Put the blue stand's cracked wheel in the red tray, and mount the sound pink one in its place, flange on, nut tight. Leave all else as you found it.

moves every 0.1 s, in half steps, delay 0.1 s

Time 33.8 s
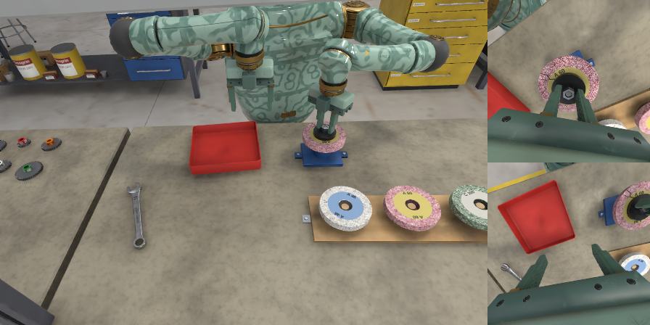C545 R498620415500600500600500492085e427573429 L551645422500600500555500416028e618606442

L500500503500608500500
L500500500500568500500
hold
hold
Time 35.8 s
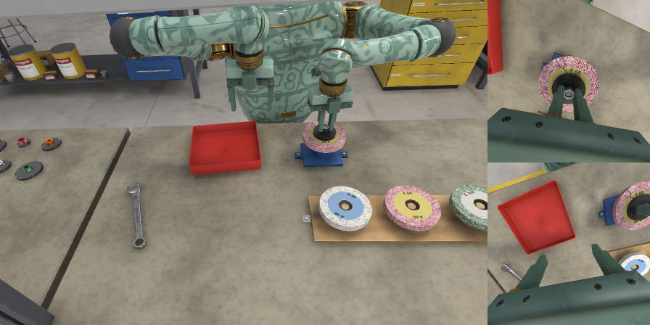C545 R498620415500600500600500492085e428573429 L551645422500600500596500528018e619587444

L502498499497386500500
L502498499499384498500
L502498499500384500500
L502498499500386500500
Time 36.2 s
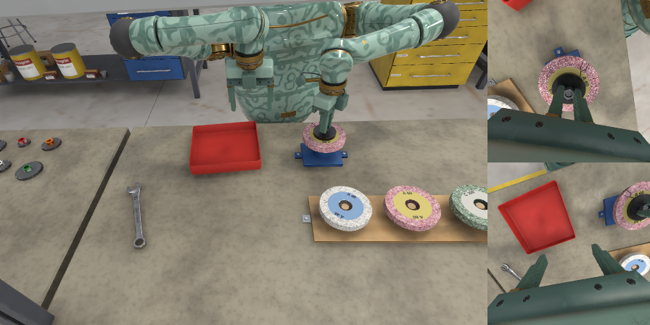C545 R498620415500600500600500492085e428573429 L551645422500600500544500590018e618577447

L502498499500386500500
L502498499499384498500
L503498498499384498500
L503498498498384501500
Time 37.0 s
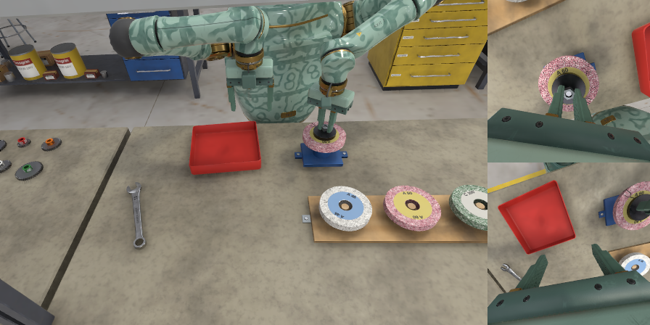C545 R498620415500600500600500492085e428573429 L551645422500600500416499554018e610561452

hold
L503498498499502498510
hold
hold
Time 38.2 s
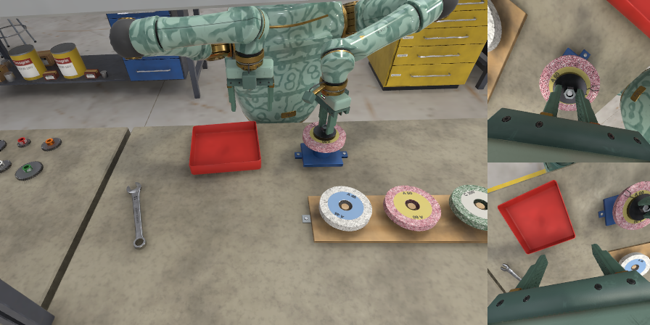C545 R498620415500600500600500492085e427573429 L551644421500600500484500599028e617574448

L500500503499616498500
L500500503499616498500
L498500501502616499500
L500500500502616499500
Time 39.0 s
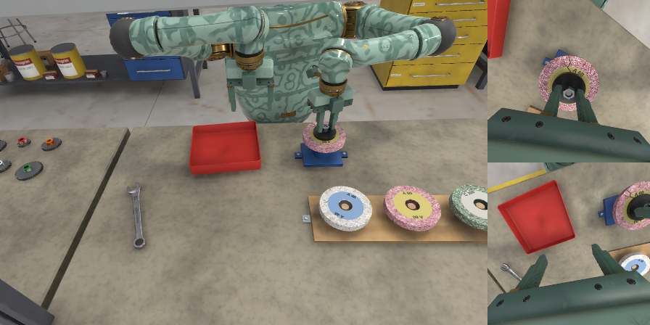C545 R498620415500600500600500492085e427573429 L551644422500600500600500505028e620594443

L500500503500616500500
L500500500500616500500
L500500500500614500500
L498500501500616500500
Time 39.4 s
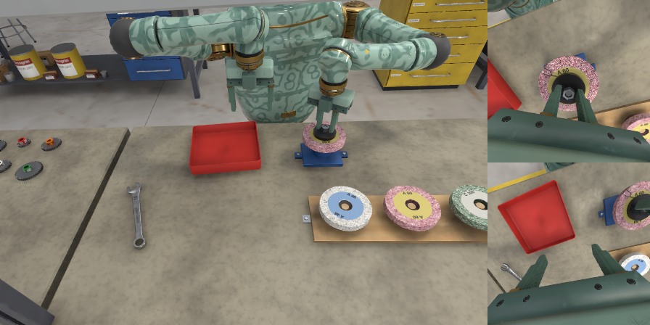C545 R498620415500600500600500492085e427573429 L551644421500600500571500429028e619603442

L500500503500616500500
L500500503500608500500
L501500502500568500500
L498498501500526500500
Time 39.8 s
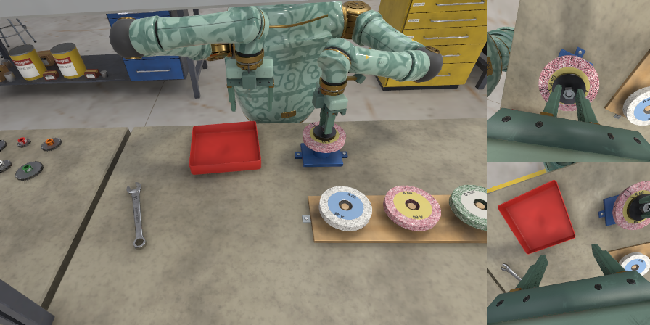C545 R498620415500600500600500492085e427573429 L551644422499600500500500400028e617611442

L498498501
L500498500499500498472
L501500502
hold
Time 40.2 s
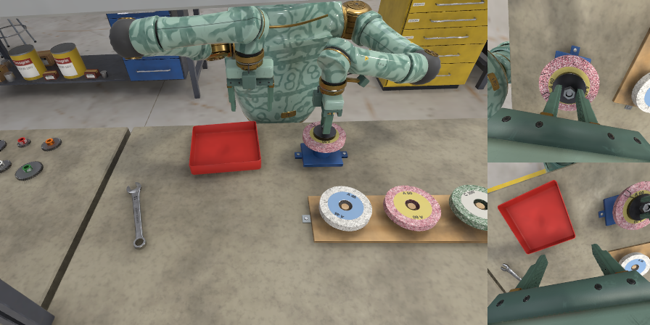C545 R498620415500600500600500492085e427573429 L551644421500600500495500400018e617611442

hold
L500500503500492500500
L500500503500452500500e503488500
L500500503500410500500
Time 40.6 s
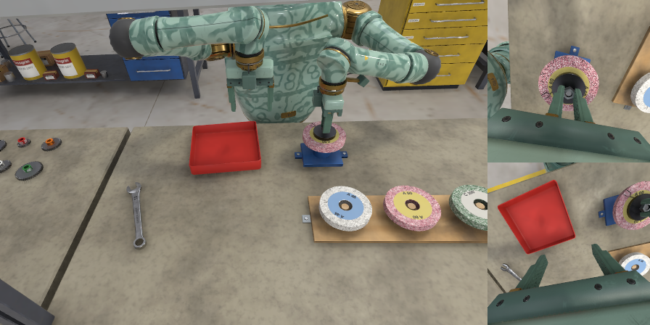C545 R498620415500600500600500492085e428573429 L551644421500600500497500400018e617610442

L501500502500388500500
L501500502500384500500
L501500502500384500500
L501500502500382500500
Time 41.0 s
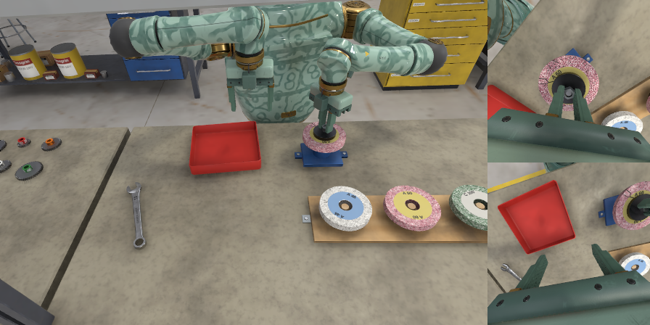C545 R498620415500600500600500492085e428573429 L551644422500600500571500430018e619600443

L501500502500382500500e504456505
L501500502500384500500
L500500500500384500500
L500500500500386500500
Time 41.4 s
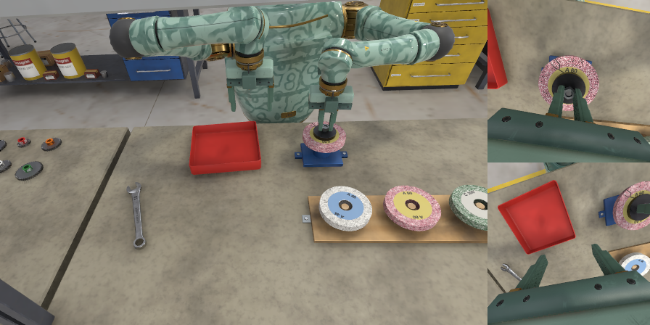C545 R498620415500600500600500492085e428573428 L551644422500600500600500496018e620593443

L502500499500386500500
L502500499500384500500
L502498499499384498500
L502498499499384498500
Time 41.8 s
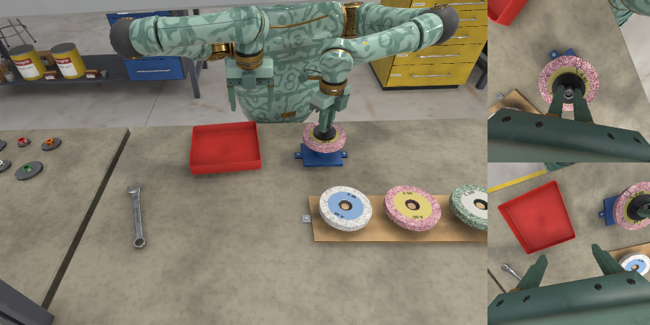C545 R498620415500600500600500492085e428573429 L551644422500600501562500578018e618580446

L502498499497384500500
L502498499497384500500
L502498499500384500500
L502498499500384500500
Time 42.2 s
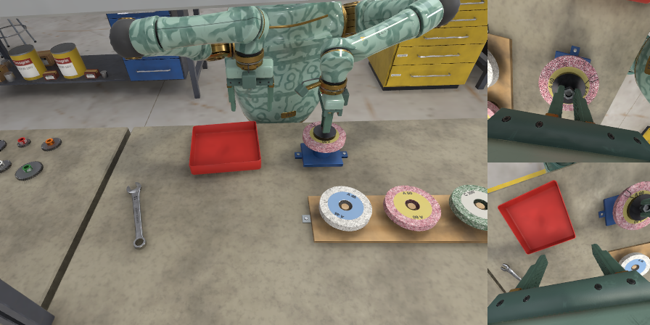C545 R498620415500600500600500492085e428573429 L551644422500600500483500599018e615570449

L502498499497386500500
L503498498497392500500
L502498499500432500500
L502498499500472500500
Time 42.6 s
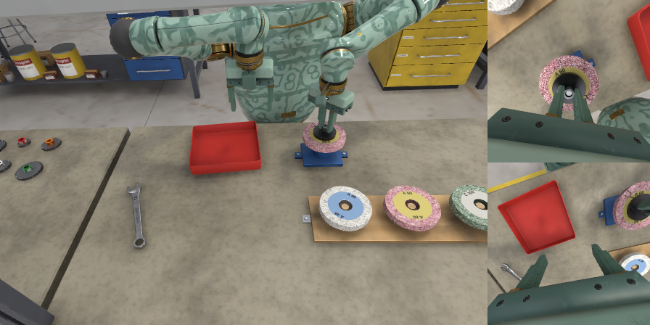C545 R498620415500600500600500492085e428573428 L551644422500600500423500563018e611563451

hold
hold
L504474499
L510452497
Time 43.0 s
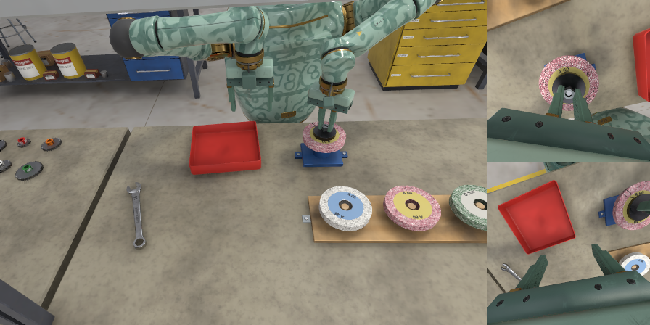C545 R498620415500600500600500492085e428573429 L551644422500600501415499553018e611561452

L541456492
R507500502500502500500 L572476487500504500500
R531502505500516500500 L597494481500518500500e572516527
R560506508500530500500 L608508478502532499500
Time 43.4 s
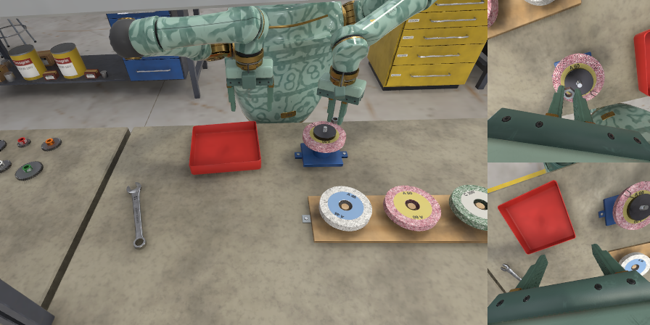C545 R499620415500600500600500490085e430573427 L561636419499600500417499555018e622560458

R587510511500538500500 L608522478500538497500
R604512513500540500500 L603536479499540498500
R609512514500540500500 L586560482499542498500
R612512515500542500500 L568582488500538497500
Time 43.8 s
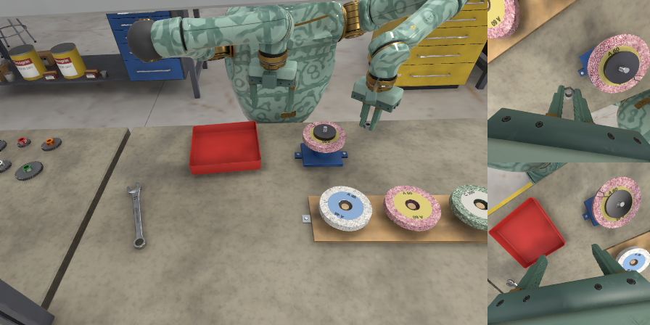C545 R515622417500600500594500467085e443572421 L581641415499600500432500573018e634568461

R611512513499542498500 L546598491500524497500
R608514513499540498500 L531602495
R602522514499540498500 L518590497
R588534512499536498500 L512568499498500501500
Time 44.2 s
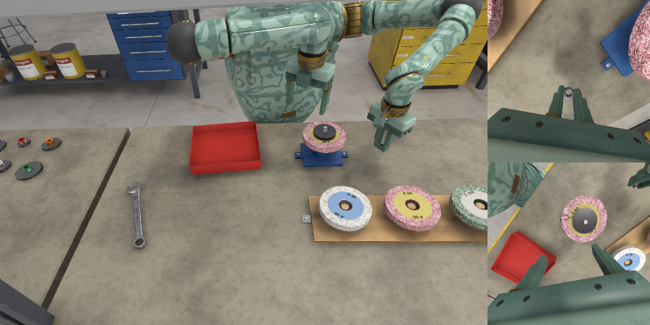C545 R541625420499600500578501438085e471573415 L592663413500600501447500585018e641585460

R558544507499524498500 L506546501
R527546503 L503528500
R506530501 L497512500
R498512501 L498504501500500500522
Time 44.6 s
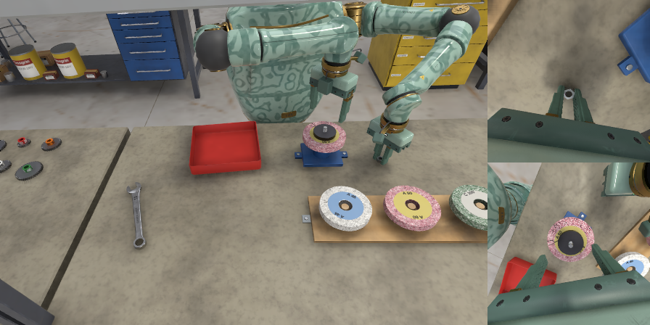C545 R551634422500600500569500427085e480579414 L594672412500600500447500585018e642590459

L498500501
hold
hold
hold
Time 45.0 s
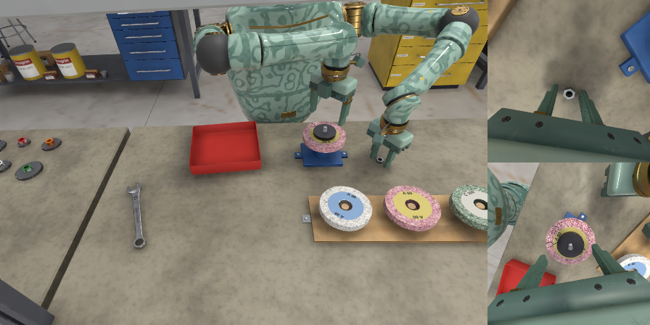C545 R551634422500600500569500428085e479579414 L594672412500600500447500585040e642590459

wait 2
R500522500 L498480501
R500544497 L498456501e496470505
R499556496 L500434500
R498554494 L498424501
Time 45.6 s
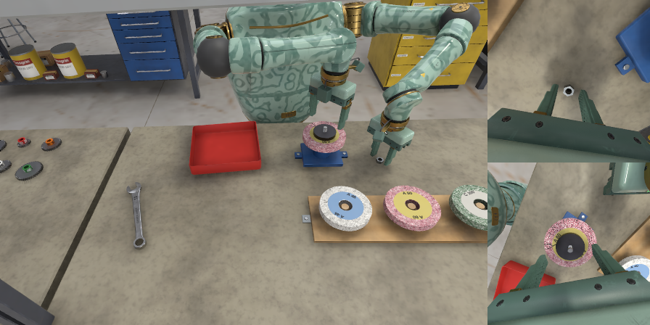C545 R552640421500600500569500427085e479583413 L594666412500600500447500585040e642585461

R498544497 L500432503
R500528500 L500448500
L500470500
hold
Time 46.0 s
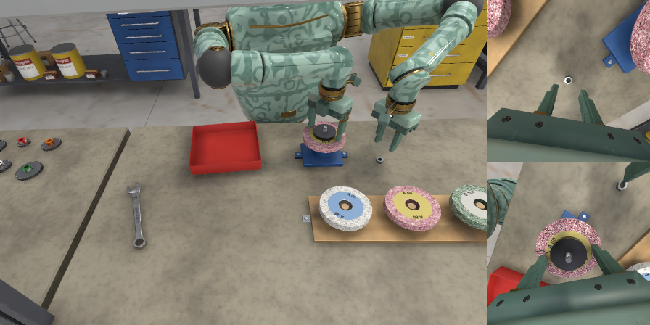C545 R551648420500600500569500428085e480587412 L594654413500600500447500585040e642580463

R498500501
R498500501500500500460
R498500501500500500460
R498500501500500500460
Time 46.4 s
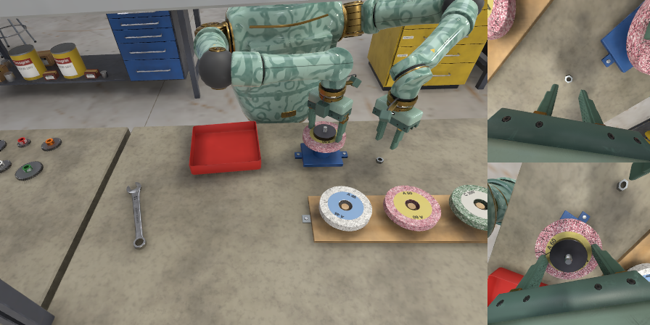C545 R551649420500600500569500428065e479587412 L594653412500600500447500585040e642579463

R500500500500500500490
R500500500500500500490
R500500500501500502490
hold
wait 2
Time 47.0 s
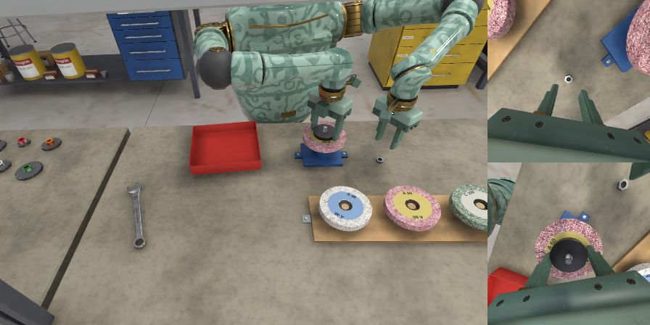C545 R551649420500600500569500428065e480587412 L594653413500600500447500585040e641579463

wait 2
R500478500
R500458500
R495438496
R486440488
R458464463
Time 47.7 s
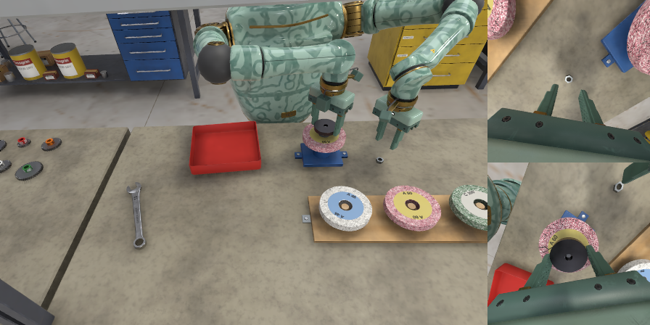C545 R551640420500600500569500428065e478581413 L594653413500600500447500585040e642579463

R433492442500504500500
R418506429500518500500
R417510427500530500500
R421516429498538501500
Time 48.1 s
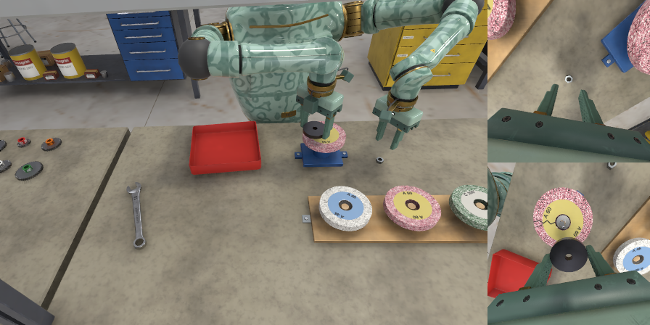C545 R537639407500600500563500422065e462581413 L593653412500600500447500585040e642579463

R424526434498540501500
R436550443498542501500e447542499
R450574455500538500500e462556496
R467594472500524500500
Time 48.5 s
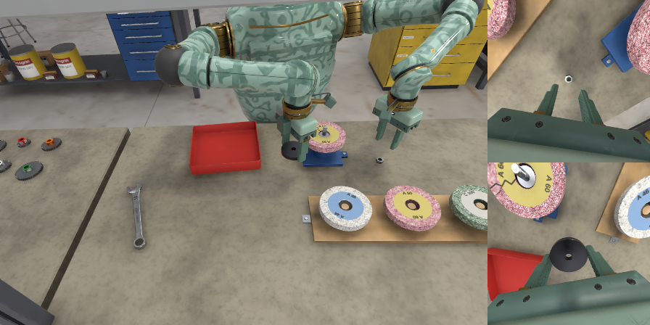C545 R522647394500600500538500407065e451589413 L593653413500600500447500585040e642579463

R481596484
R488586494
R495564496
R497542500
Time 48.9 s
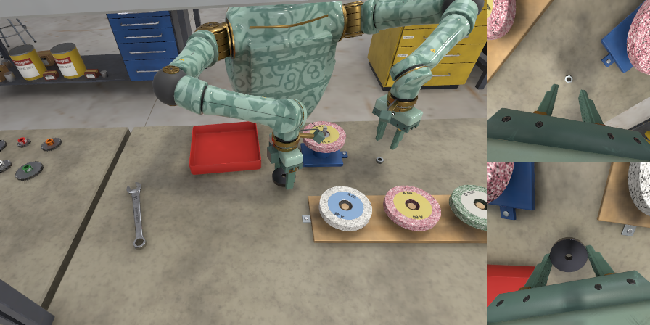C545 R518665390500600500531500405065e450598412 L594653412500600500447500585040e642579463

R498526501
R498510501
R501502502500500500515
hold
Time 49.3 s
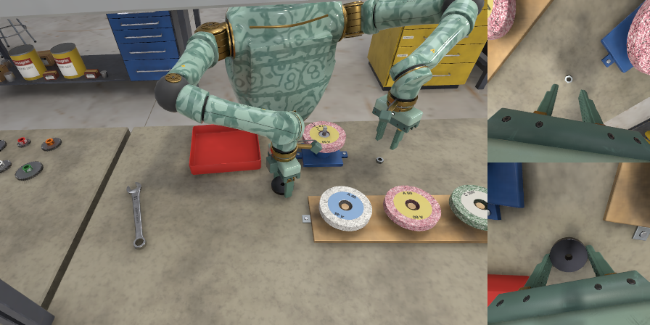C545 R518671390500600500532500405065e450601412 L594653412500600500447500585040e642579463

hold
hold
hold
hold
R500472500
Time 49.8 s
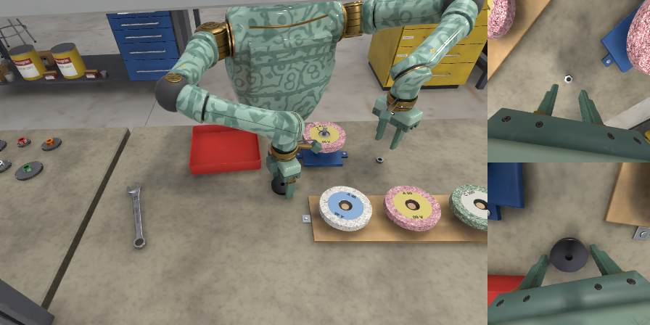C545 R518671390500600500531500405080e450601412 L594653413500600500447500585040e642579463

R500448500502500499470
R502442503508504497500
R504456509515508497500
R507474512524514495500
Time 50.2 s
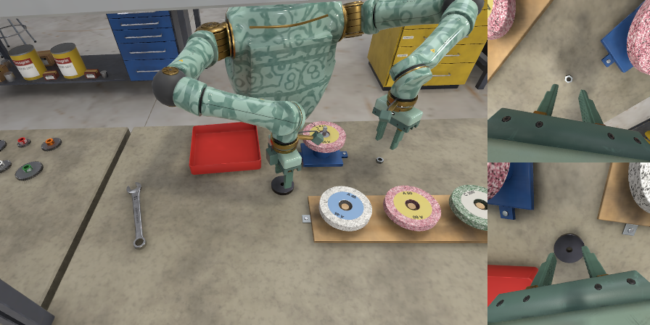C545 R518661391502600505529504404050e449597412 L594653413500600500447500585040e642579463

R509488513530516493500
R509494513531518492500
R511494515531518492500
R509494516531518492500
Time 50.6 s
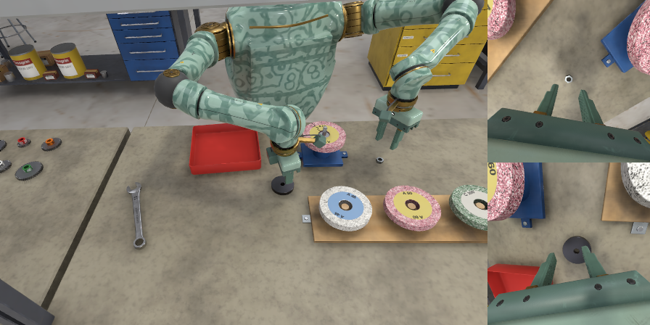C545 R520660393509596526517524405050e451600412 L594653412500600500447500585040e642579463

R511496515533518491500
R509496513533518491500
R509494513534518492500
R511492512531518492500
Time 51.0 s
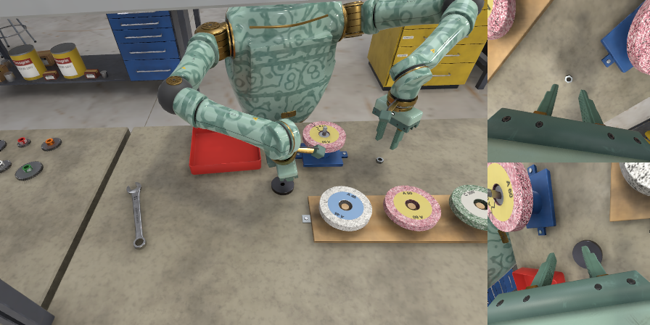C545 R522659396520586546507546411050e452604411 L594653412500600500447500585040e642579463

R511494512531518492500
R511492512531518492500
R511492512531516492500
R511492512531516492500
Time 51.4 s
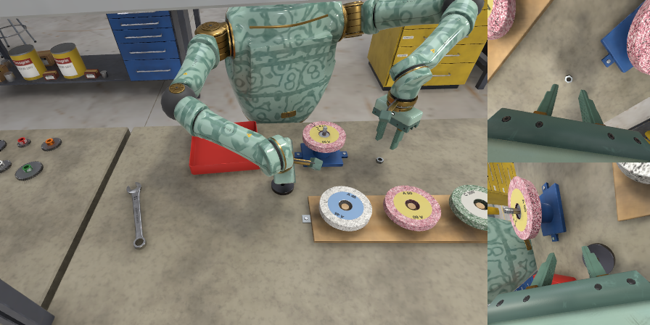C545 R525657398531572561500565424050e453609411 L594653412500600500447500585040e642579463

R510492510531518492500
R510492510533518491500
R510492510533518491500
R511490509531518492500
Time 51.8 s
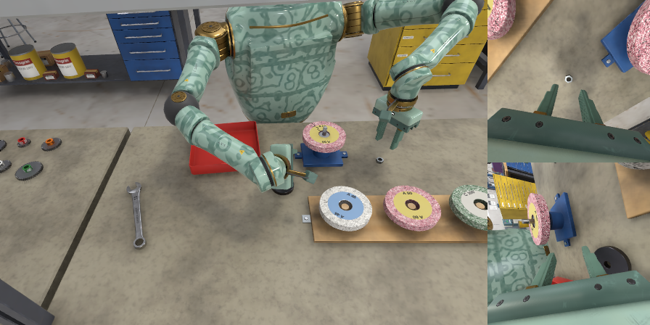C545 R527656400542557571496579439050e453614412 L594653412500600500447500585040e642579463

R510490507532518494500
R510490507533518491500
R510490507533518491500
R510490507531518492500
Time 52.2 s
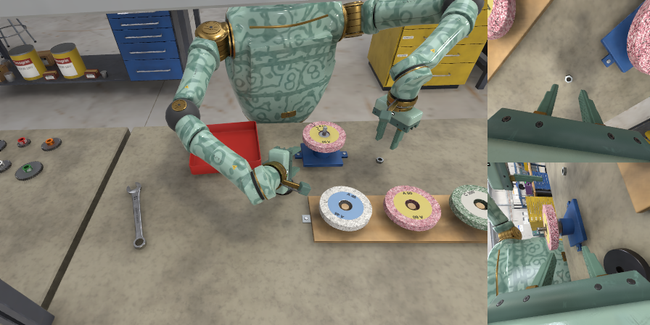C545 R529654402555536575495591460050e452621413 L594653412500600500447500585040e642579463

R510490507531518492500
R512490506531518492500
R511490505533518491500
R513490508531518492500
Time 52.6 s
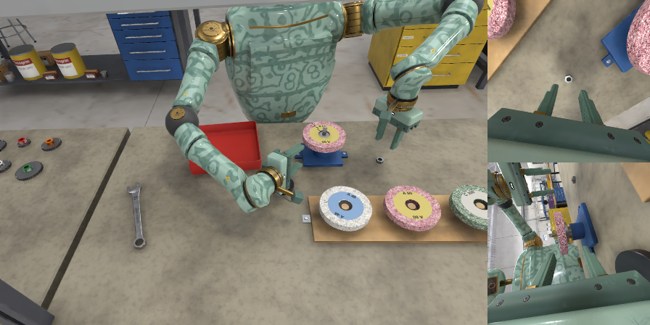C545 R531652403566516574496598482050e449627416 L594653412500600500447500585040e642579463

R515492511530518493500
R525496521519512496500
R529502526
R520502520502500499500
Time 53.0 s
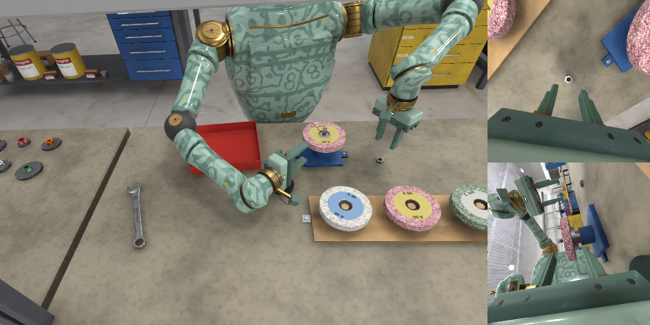C545 R536651406573500568500600500050e447634419 L593653412500600500447500585040e642579463

hold
R500500503
hold
hold
hold
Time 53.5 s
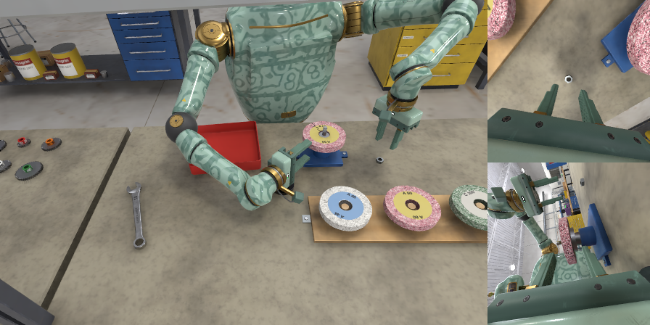C545 R537652407573500568500600500050e447635420 L594653412500600500447500585040e642579463

R516498518
R532496534
R534498537
R524498527
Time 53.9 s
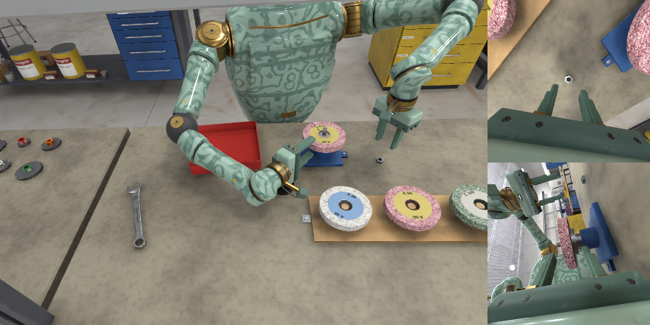C545 R542651412573500568500600500050e447636420 L594653412500600500447500585040e642579463

R512500513
hold
R501498502
R501498502500500500460
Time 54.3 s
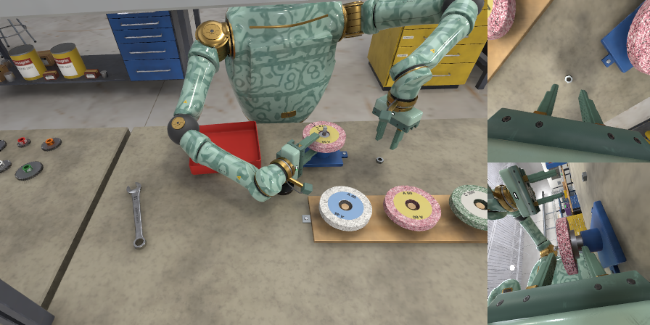C545 R544652414573500568500600500050e448638421 L594653412500600500447500585040e642579463

R500498500500500500460
R498500501500500500468
hold
hold
hold
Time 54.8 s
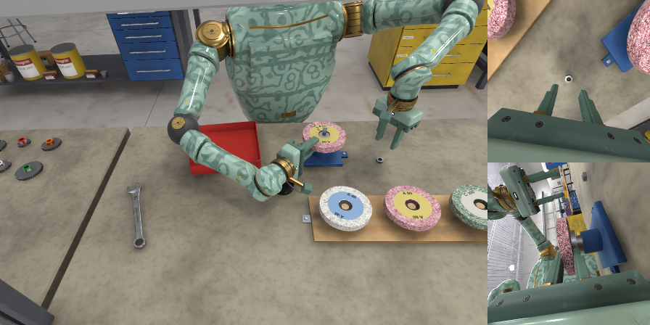C545 R544652414573500568500600500019e448638421 L594653412500600500447500585040e642579463

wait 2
R498474501
R498448501
R498424501
R494424502500500500500
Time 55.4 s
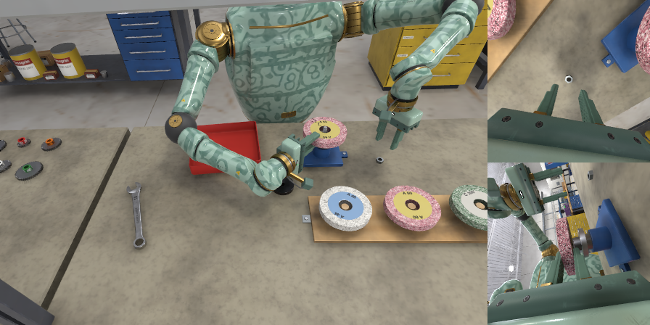C545 R544643414573501568499600500019e446634420 L594653412500600500447500585040e642579463

R473436510498506504500
R445456516496512508500
R415484523494518512500e394464541
R398504527492520516500
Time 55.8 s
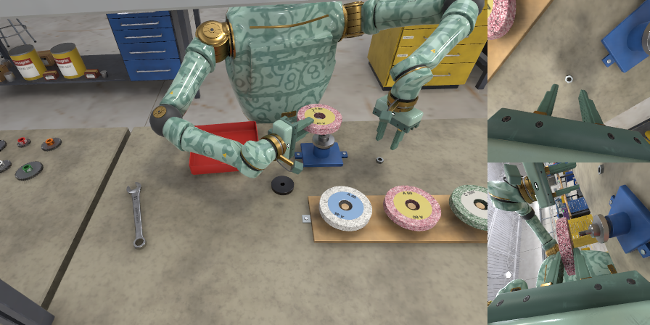C545 R534635417579509561492600496019e431627424 L594653412500600500447500585040e642579463

R394514528491522519500
R392514529490522520500
R392514529490522520500
R392516529491522519500
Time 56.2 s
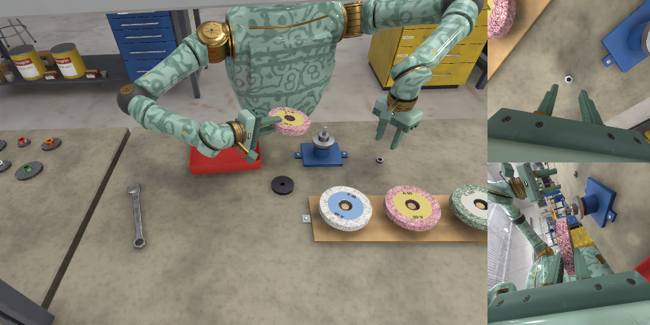C545 R514637422585524548478597491019e413620436 L594653412500600500447500585040e642579463

R391516527491522519500
R393514526490522520500
R393514526490522520500
R393514526490522517500
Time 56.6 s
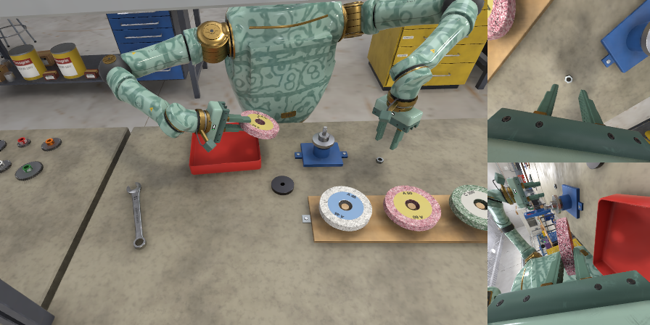C545 R492641427586540531462592489019e397608459 L593653412500600500447500585040e642579463

R409512522492518513500
R430510516494514512500
R461506508
R485502503498502501500
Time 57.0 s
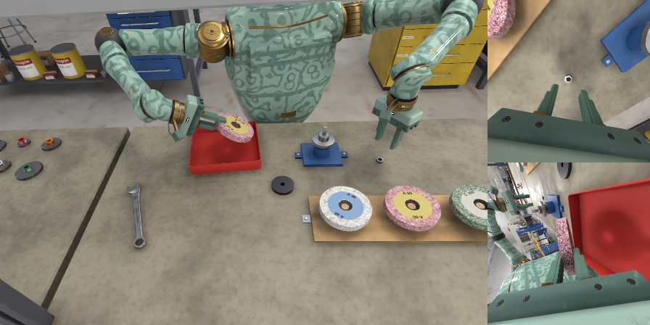C545 R475644431585550518451586489019e392595479 L593653413500600500447500585040e642579463

hold
hold
hold
R501520502501500502500
R502542503499500506500
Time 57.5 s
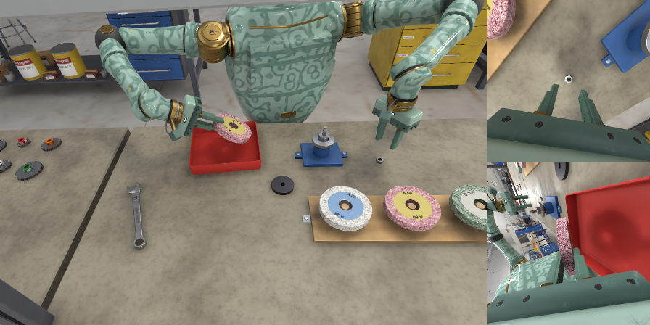C545 R474644431584551517450586489019e392595480 L593653412500600500447500585040e642579463

R502544503
R502534503500500503500
R501524502
R501518502
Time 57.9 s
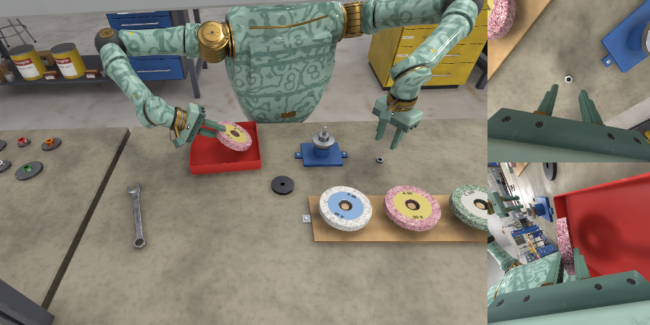C545 R475653432582554517447584489019e392596478 L593653412500600500447500585040e642579463

R498508501
R498500501
hold
hold
